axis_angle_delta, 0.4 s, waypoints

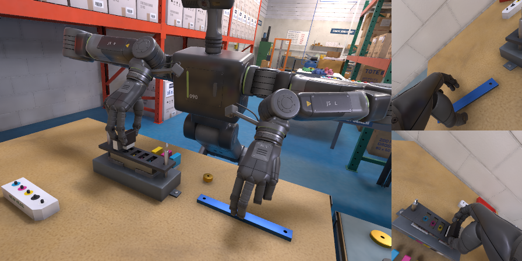R 485 -36 921, 0 0 -100, 100 -2 0, 34, tips 15 22 124, 25 70 126, 6 71 125, -10 42 57, -22 41 51. L 476 280 845, 2 0 -100, -100 2 -2, 62, tips 15 -8 124, 24 -85 125, 6 -85 125, -10 -40 66, -21 -39 59. Base. Camera 884 333 1161, -84 -38 -38, -44 89 9

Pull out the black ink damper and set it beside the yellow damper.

right position: -6.9 -0.1 -0.6; gripper: 2.0; thumb: 0.3 1.6 -0.3; index: -0.2 -1.0 -0.2; middle: -0.1 -0.7 -0.2; ring: 0.0 0.1 -0.1; little: 0.0 0.0 0.0
left position: 0.0 0.0 0.0; gripper: 6.2; thumb: 0.0 0.0 0.0; index: 0.0 0.0 0.0; middle: 0.0 0.0 0.0; little: -0.1 0.0 0.0
base: 0.0 0.0 0.0
